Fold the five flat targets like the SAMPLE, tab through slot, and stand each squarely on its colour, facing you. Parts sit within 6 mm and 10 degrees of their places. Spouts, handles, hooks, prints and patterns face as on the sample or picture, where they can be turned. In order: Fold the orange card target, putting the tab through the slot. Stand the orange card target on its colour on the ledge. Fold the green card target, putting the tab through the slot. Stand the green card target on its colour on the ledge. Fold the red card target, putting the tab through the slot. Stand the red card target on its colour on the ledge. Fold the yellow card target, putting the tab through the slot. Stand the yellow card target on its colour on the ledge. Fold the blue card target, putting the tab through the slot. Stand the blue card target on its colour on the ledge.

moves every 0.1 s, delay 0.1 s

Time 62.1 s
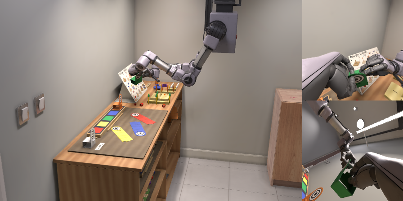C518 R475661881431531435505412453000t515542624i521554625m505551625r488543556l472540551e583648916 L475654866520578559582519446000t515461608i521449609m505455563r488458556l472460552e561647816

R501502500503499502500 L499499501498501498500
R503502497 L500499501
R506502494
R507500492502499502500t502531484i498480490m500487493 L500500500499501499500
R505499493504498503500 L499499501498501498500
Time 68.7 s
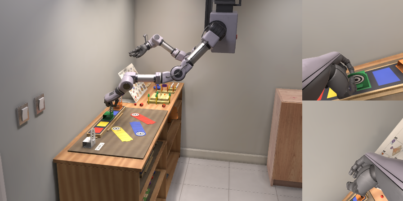C518 R461625929454504412431561539018t515530624i522564626m505563625r489540566l473537559e574639934 L434689788497595530600504499000t515461608i521449609m505455563r488457555l472459551e539632785

L501502500
hold
Lt504486492i499513491
Lt501495497i499505497
Lt500501500i500499500
hold
Lt500501500
Lt500501500i500499500
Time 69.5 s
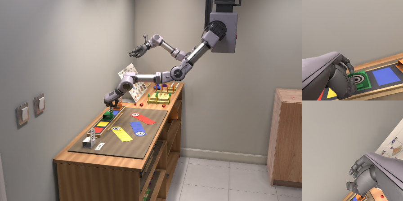C518 R461625929454504412431561539018t515530624i522564626m505563625r489540566l473537559e574639934 L434689788497595530600504499000t515462608i521448610m505455563r488457555l472459551e539632785

Lt500503500i500497500
Lt500508500i501491500m500501503r500501503l500501502
Lm500501507r500503506l500501504
Lt500503500i500495500m500501508r500502508l500501504
L500498500t500499501m500500506r500502506l500501505
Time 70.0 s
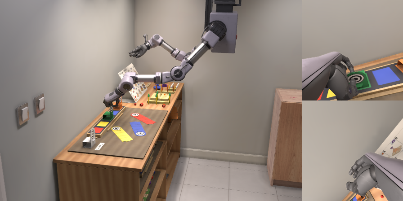C518 R461625929454504412431561539018t515530624i522564626m505563625r489540566l473537559e574639934 L434689788497595530600504499006t515469608i522440609m505457567r488459559l472460553e539632785

L499493500m500500505r500500505l500501504
L499487499l500501504
L499485498r500500502l500501503
L500487498
L500493499l500501501
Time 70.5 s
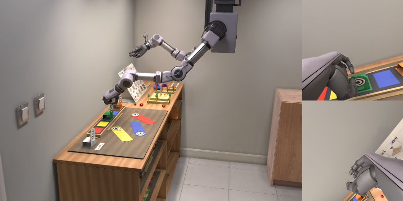C518 R461625929454504412431561539018t515530624i522564626m505563625r489540566l473537559e574639934 L434684788496595530600504499004t515467609i522440609m505457574r489460566l473462559e540633784

hold
L500500500
hold
L501499500t500502500i500498500
R501500500 L502492499t500505500i500495500
R502500500500500499500 L506486499t500509501i501492500
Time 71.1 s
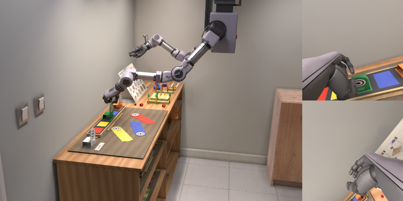C518 R461625929454504412431561539018t515530624i522564626m505563625r489540566l473537559e574639934 L434682788497595530600504499005t515468609i522439609m505457574r489460566l473462560e540633784

R503501500500500498500 L516487501499498498500t500511500i501490500
R504502500500500498500 L527493507497496496500t501509499i501489500
R505502500500500498500 L535507517494491493500t500511502i501489503
R505501500500500498500 L540518526492485491500t500512507i501489508
R505501500500500498500 L545521531490479491500t500511509i501492509
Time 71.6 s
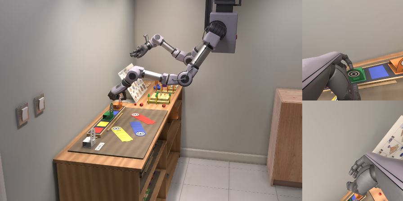C518 R463626929454505412433564539018t515530624i522564626m505563625r489540566l473537559e575639934 L447680792501597523600497509028t515483610i524423611m505457574r489460566l473462560e550641784

R505502500500500497500 L547518528489475493500t500507507i500495507
R505502500500500497500 L549517524488471496500i500497503
R505501500501500498500 L549518519489469499500t500502502
R505501500501500498500 L539524513491475500500
R504501499500500498500 L527530508493483501500
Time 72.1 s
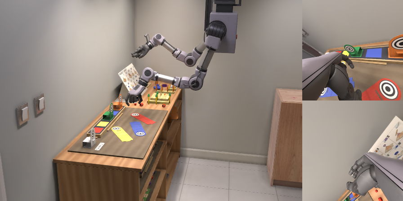C518 R466627929454508412436566539018t515530624i522564626m505563625r489540566l473537559e576640934 L473690804501600505582496557041t515492619i524415620m505457574r489460566l473462560e571652809

R503501499 L515529505496491501500
R502501500500500499500 L508523503
R501501500 L503514501
L501508500
L500504500
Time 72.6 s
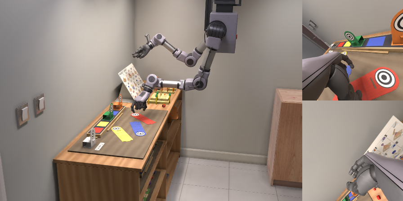C518 R467627929454509412438568539018t515530624i522564626m505563625r489540566l473537559e577641934 L479702805500600500574500567042t515493619i524415620m505457574r489460566l473462560e579653815

hold
hold
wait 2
B500494500
B500486500
B500484500
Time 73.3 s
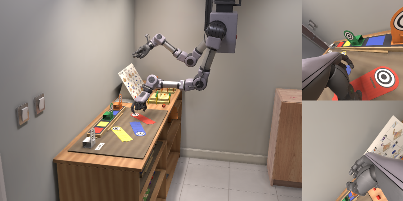C518 R467627929454509412438568539018t515530624i522564626m505563625r489540566l473537559e577641935 L479702806500600500575500567042t515493619i524415620m505457574r489460566l473462560e579653815

hold
hold
hold
hold
hold
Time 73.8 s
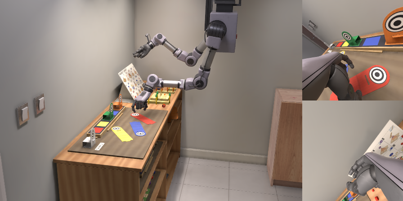C518 R468627933454509412438568539018t515530624i522564626m505563625r489540566l473537559e578641939 L480702810500600500575500567042t515493619i524415620m505457574r489460566l473462560e580653819

hold
L500501500
L500506500
L500512500
L501516500
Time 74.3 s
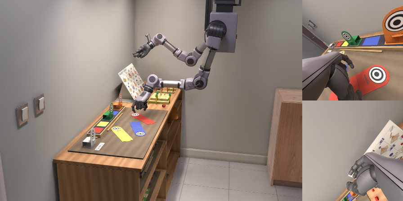C518 R468627933454509412438568539018t515530624i522564626m505563625r489540566l473537559e578641939 L480704810500600500575500567042t515493619i524415620m505457574r489460566l473462560e580653819

L501518501
L501516501
L500511500
L500507500
L500504500
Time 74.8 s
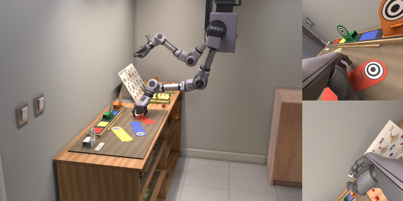C518 R468627933454509412438568539018t515530624i522564626m505563625r489540566l473537559e578641939 L480712810500600500575500567042t515493619i524415620m505457574r489460566l473462560e580654819

L500502500
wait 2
L501504500t501496495i500503495
L501506500t501494493i500505493
L501507500i500505493
L500505499t500495496i500502498
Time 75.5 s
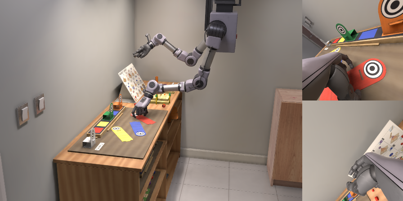C518 R468627933454509412438568539018t515530624i522564626m505563625r489540566l473537559e578641939 L480713811500600501575499567038t515491615i524419616m505457574r489460566l473462560e579653818

Lt500494501i499506501m500500499r500500499l500500499
Lt500489501i499511500m500500497r500500497l500500497
Lt501485499i499515498
Lm500500497r500500497
Lm500500497r500500497l500500498
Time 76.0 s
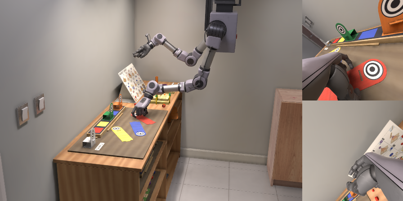C518 R468627933454509412438568539018t515530624i522564626m505563625r489540566l473537559e578641939 L480714811500600501574500567036t515490614i524420614m505457571r489460564l473462557e579653818

L501500500t502484498m500500497l500500498
L501495499m500500497r500500497l500500498
L499486499500500500500m500500497r500499497l500500498
L498478499502501499500
L497468501506504498500t502484497i499514496m500500497r500499497l500499498
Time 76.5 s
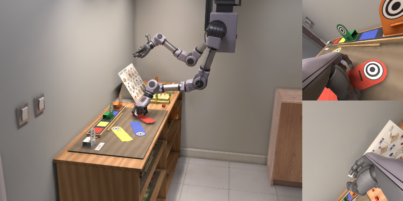C518 R468627933454509412438568539018t515530624i522564626m505563625r489540566l473537559e578641939 L480711810500600500574500567036t515489614i524420615m505457567r489460559l473462555e579654818

L497458502509508497500
L498451508513515497500
L499447515516523497500m500499498r500499499l500499498
L502447520516529499500
L505449525514533502500
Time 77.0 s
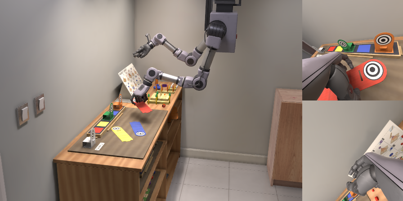C518 R468627933454509412438568539018t515530624i522564626m505563625r489540566l473537559e578641939 L479687815507598519587485546036t515489614i524420615m505456564r488459556l473461552e577654813

L508452530511539504500
R499501500 L509458532508542506500
R494503496499500498500 L507466532505544509500
R489506492499500495500 L504474532502543512500
R483510486499500493500 L500481532500542515500
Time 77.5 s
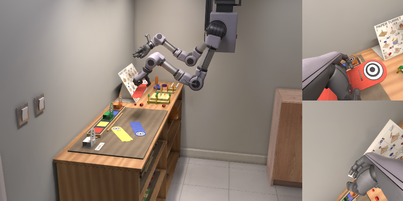C518 R467628933454509412439569539018t515530624i522564626m505563625r489540566l473537559e577640938 L484664831516595526596491473036t515489614i524420615m505456563r488458556l472461551e571652807

R479513480498499491500 L496486534500542517500
R477514471498498489500 L490491535500539519500
R476515464498497488500 L486494539501539522500
R478513459499497489500 L483496542501538524500
R482511458500497490500 L482498544501535525500
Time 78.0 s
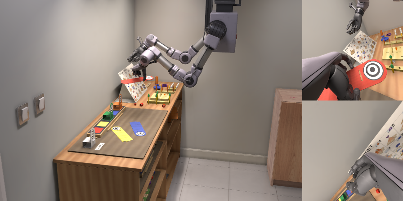C518 R456635919459514410451580534018t515530624i522564626m505563625r489540566l473537559e564633926 L480656849499598518548516414036t515489614i524420615m505456563r488458556l472461551e562648814

R486508460501496491500 L483500544502530523500
R490506466501497494500 L485501539502524520500
R493504473501498496500 L489500532502519516500
R495503480 L493500523501513512500
R496502488500499499500 L495500515501507508500
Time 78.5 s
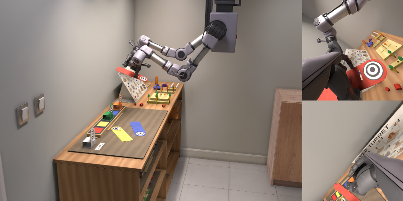C518 R450640900467519408460586532018t515530624i522564626m505563625r489540566l473537559e555625913 L470656871472592528490526404036t515489614i524420615m505456563r488458556l472461551e554641827

R499502494 L498501507501504504500
L500500503t504484497m500499500r500499500l500499500
R500500499 L500500500
hold
hold
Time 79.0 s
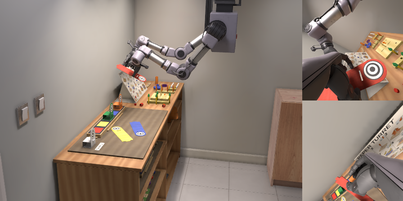C518 R449640896468520407461586532018t515530624i522564626m505563625r489540566l473537559e554624911 L469656876467589531480526405037t516489614i524420615m505455563r488457556l472460551e553640829

hold
hold
R500500501
hold
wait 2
R496503489501500499500t500503500i500496500m500496500
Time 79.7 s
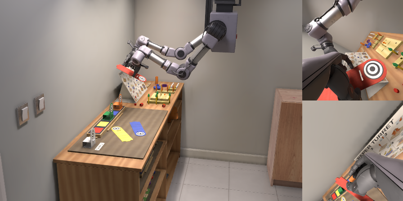C518 R449640896468520407461586532018t515530624i522564626m505563625r489540566l473537559e554624911 L469656876467589531480526405037t516489614i524420615m505455563r488457556l472460551e553640829

R491506479502499498500t500504500i499494500m500495500 Lt501484497
R491505478t500504500m500495500
R495503486t500504501i499494500m500495500
R498502493t500504501i499494500m500495500
Rt500504500i499494500m500495500
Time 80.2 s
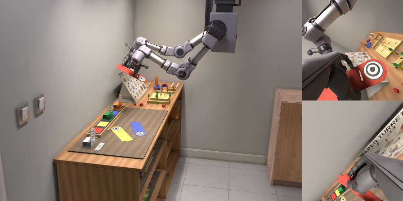C518 R446642888469522407462587533008t515534624i521558626m505558625r489540566l473537559e551620907 L469656875467589531480526405037t515489614i524420615m505455563r488457556l472460551e553640829

Rt500506500i500495500m500494500
Rt500507499i500497499
Rt500502499i500497499m500499499 Lt502488498i499511497
Rt501513495i499491497m500494496r500500499l500501499 L500499500t501496499i500504499
Rt503525489i499485494m500488493r500500497l500500498 L501497499t500500501i500500501
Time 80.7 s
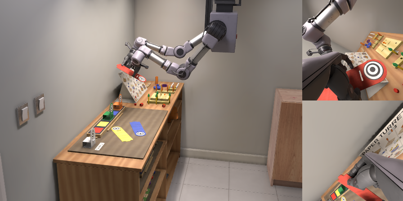C518 R445643888469522407462586533000t515538625i521552626m505552626r489540566l473537559e551620907 L469656875467589531481526405037t515489614i524420615m505455563r488457556l472460551e553640829

Rt505533483i498481491m500485491l500500497 L502494498t500501501i500499501
Rr500500497 L503491497t500502502i500499502
Rt505533483i498482491m500486491r500500497l500500498 L504488496t500503504i500496504m500501503r500501502l500501502
Ri498481491l500500498 L505487495t500503505i500496506m500501506r500502506l500501504
Rr500500497l500500498 L504491497i500496505r500503507l500501504
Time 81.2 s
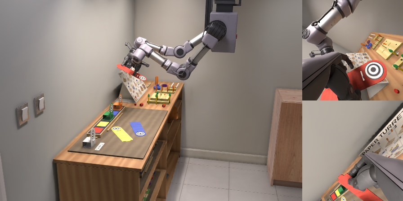C518 R446643888469522407462586533000t515540624i521551626m505551625r489540562l473537556e551620907 L470652874467589531480526405040t515491616i524418617m505455563r488457556l472460551e553640829

Lm500500506r500502507l500501505
Rr500501497l500501498 Lt500501501i500499501m500500505l500501504
Lm500501505r500500503l500501504
R500500501499500499500 L501500499t500499498i500502498
R502502504495502499500m500486492r500501498l500501498 L507500495504499501500t501494492i500505493
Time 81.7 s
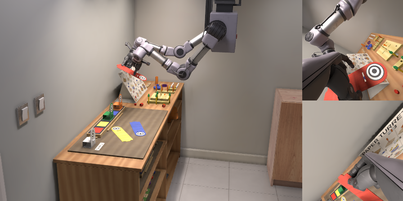C518 R446643888469522407462586533000t515540624i521551626m505551625r488541558l473538553e551620907 L471650873467589531480526405044t515494621i524413622m505456572r489460565l473462558e553640828

R505503507490503499500 L514499490508497503500t500491488i499508488m500500501
R509506509485504498500 L522498484512496504500t500489490i499509490
R509507513482505498500 L525495482516496505500t499489495i499510494
R509507513481506498500r500501500l500501499 L524492484517496506500t500489498i499510498
R510506513481506498500 L521489487517496506500t500490500i499511500
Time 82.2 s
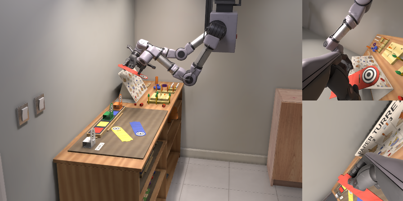C518 R448644892464503407467593516000t515540624i521551626m505551625r488542556l473539551e555626912 L479648868460581544483541410025t515481609i523425610m505457574r489460566l473462559e565649817

R510506513481505498500 L519488491517496505500t500497500i500501500
R509507513480505498500 L517488494518497505500t501499499i500502499m500500499r500500499l500500499
R509507512480506498500 L515488499518497505500t500504500i500502500m500499500r500500501l500501500
R510506511481506498500 L512489503517497505500t500501500i499505500m500499500r500500501
R510506512481505497500 L510492506518497505500t500498500m500500501r500500501l500500501
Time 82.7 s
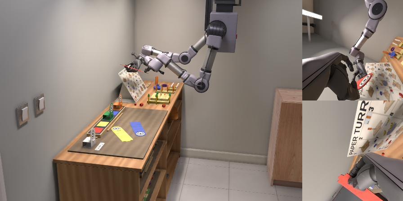C518 R453646899453472416471594484000t515540624i521551626m505551625r488543556l472540551e564635921 L489640864449559563484565426014t516474608i523433609m505456574r489460566l473462559e581655801

R509506512481505498500 L508494508518497505500t500496500
R508506511483505498500 L507495508516498504500t500496500i500501500
R507505509486504498500 L506497508513498503500t500500499i500502500m500500499
R505503506489503499500 L504499507510499503500t500496498i499506497m500500497r500500498l500500498
R504502505492503499500 L503499505507499502500t500499500i500501500m500500499r500500499l500500499
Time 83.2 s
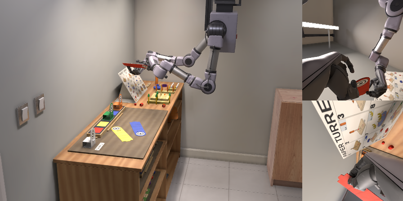C518 R457648905444449435472586457000t515540624i521551626m505551625r488543556l472540551e572640926 L493636869442534574481583448010t516472608i522437610m505456575r489460567l473462560e591656799

R502501503495502500500 L501499502505499501500t500498500i500501499
R501500501497500500500 L501500501t500500501i500497501m500500502r500500501l500500501
R500500500499500500500 Li500498501m500500501
hold
hold
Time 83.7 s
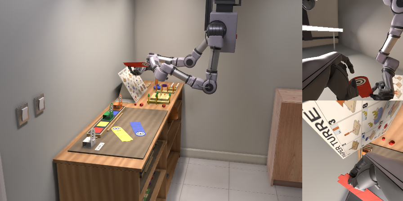C518 R458648907442444441471582450000t515540624i521551626m505551625r488543556l472540551e574641927 L494635870440527576480586454007t516470608i522438609m505456574r489460566l473462559e592656800

hold
L494501506501501501500t500498500i500502500
L490502511501502501500t500495500i500505500
L490502512
L493503509t500496500i500505500
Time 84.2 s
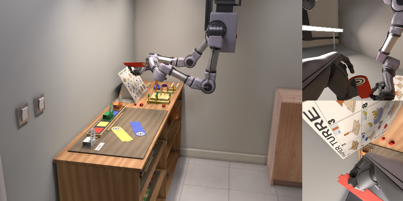C518 R458649907442444441471582451000t515540624i521551626m505551625r488543556l472540551e574641927 L492636873441525577479587455005t516468608i522440610m505456574r489460566l473462560e590656803

L497502505i500505500
Lt500498500i500505500
Lt500497500i500505500
Lt500500499i500502499
Rt506532483i498480490 Lt501493497i500507496m500500498r500500498l500500498
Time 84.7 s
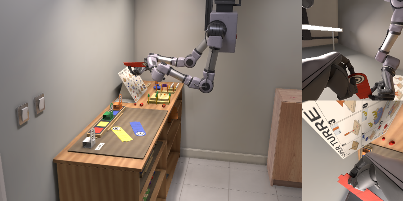C518 R458649907442444441471582451000t515540624i521551626m505551625r488543556l472540551e574641927 L490636875442525577478587455000t516464608i521447610m505456574r489460566l473462560e588656806

R500501500502502502500 L500502499t502487493i499512491m500500497r500500497
R501501500504504504500 L500503499500499500500i499511493m500500497l500500497
R501502500505506506500 L501504499t502487494i499511493m500500497r500500497
R501503501507507508500 L501505500500498500500m500500497r500500497l500500498
R501502500508508510500 L501507499t502486493i499512492m500500497l500500498
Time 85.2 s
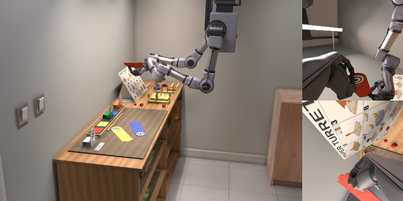C518 R458649907442444441464583456000t515540624i521551626m505551625r488543556l472540551e576643925 L490638875441526577479587455000t516462607i521450608m505456571r489460563l473462557e588656806

R503503500509510512500 L502508499500498499500i499513491m500500497r500500497l500500498
R504503499511511514500 L503509499499496499500t503485492i499514490m500500497l500500498
R505505497513512515500 L504511499499495500500m500500497r500499497l500499498
R509508491515513517500 L507515498499493499500m500500497r500499497l500499498
R514509484518513520500 L510519496499490498500t503483491i499515489m500500497l500499498
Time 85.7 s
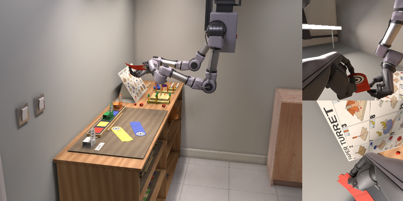C518 R460651907445442440439577482000t515541624i521551626m505551625r488543556l472540551e583647920 L492642874437527573482586453000t515461608i521450609m505456566r489460559l473462554e593656806

R515508483519513520500 L510517496500489496500t503482489i499517487m500499498r500499498l500499498
R512503486520513519500 L507512497502491495500
R508497490520513519500 L502506497504493495500m500499499r500498499l500499499
R507496492520514518500 L499503497505495494500l500499499
R505495494520514518500 L496502498505496493500
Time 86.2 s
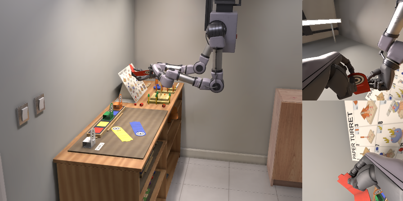C518 R466653900450445433416549523000t515541624i521551626m505551625r488543556l472540551e591651912 L495650871428531562497588453000t515461608i521450609m505455563r488458556l472461551e606656810

R503494494521514517500 L494501498505497492500
R500494496522514516500 L492500499505498491500
R499495496523513516500 L489499498505499491500
R497495496524512516500 L487499498505500489500
R496496495525512515500 L485500498506500487500
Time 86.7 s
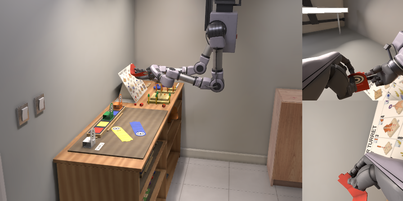C518 R467651897447458427418505557000t516541624i521552626m505550625r488543556l472540551e591651913 L492651870430536562513592462000t515461608i521450609m505455563r488457555l472460551e606656813

R496497495526511513500 L484500498507500486500
R496499495527510511500t505531484i498478489m500488493 L484500497506501485500
R497500495527509510500 L486501497506502483500
R500500495527508510500 L489502498506503483500
R504502495528507511500 L492502498505503482500
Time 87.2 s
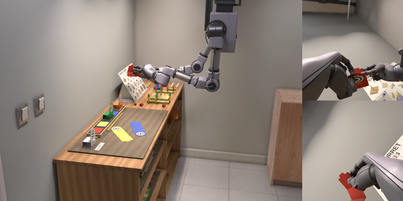C518 R465650894439481423435457563000t516540624i521552626m505549624r488543556l472540551e586649915 L484651869443546568538588472000t515461608i521450609m505455563r488457555l472460551e598656815

R507503495528505512500 L494502498503504482500
R509505495528504512500 L496502498502504483500
R510506494529503512500 L496502499501505483500
R510507495527501512500 L496502500499506483500
R509507496527500513500t503532484m500490494 L494502500497507482500
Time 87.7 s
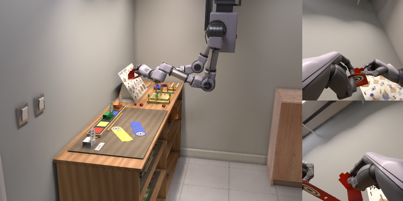C518 R469653891432507427455418534000t516540624i521552626m505549624r488543556l472540551e588650916 L481653869465556575562574474000t515461608i521450609m505455563r488457555l472460551e591656815

R508508496528498514500 L492502501495507481500
R507509496527497513500 L491502502494508481500
R506509496524496512500 L491502504493508483500
R505508496520495510500 L492502504492507485500
R505507497515496508500 L494503503493506488500
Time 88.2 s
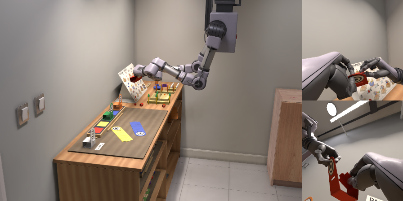C518 R473659889430525433478403487000t516540624i521552626m505549624r488543556l472540551e587650919 L478655869497569573579546459000t515461608i521450609m505455563r488457555l472460551e576653816

R504506497511497506500 L495503503494504491500
R503504497507498503500 L497502502495503494500
R501501499504498501500 L499500501497502497500
L500500500
hold
